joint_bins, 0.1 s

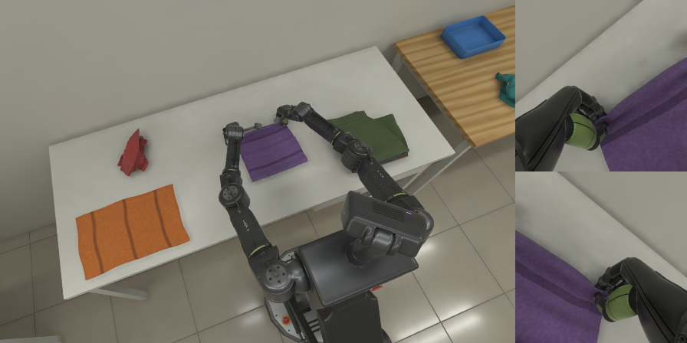R joints 74 3 -72 26 60 -48 23, 723 -94 814, -4 8 -100, 100 6 -3, 2, tips 18 45 119, 21 62 124, 4 62 124, -13 60 121, -28 62 109. L joints 76 9 -79 31 65 -49 26, 719 126 814, -5 -7 -100, -100 4 5, 1, tips 17 -44 120, 21 -61 125, 4 -60 123, -13 -59 121, -28 -61 110. Torso joints 376. Base. Camera -37 288 2066, 41 -13 -90, -35 -94 -2

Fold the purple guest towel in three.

128 128 128 128 128 128 128 0 128 130 127 128 127 127 128 127 128 128 128 128 128 127 128 128 129 128 131 127 128 130 0 129 124 126 128 130 127 128 129 127 128 129 128 128 128 128 128 128 128 128
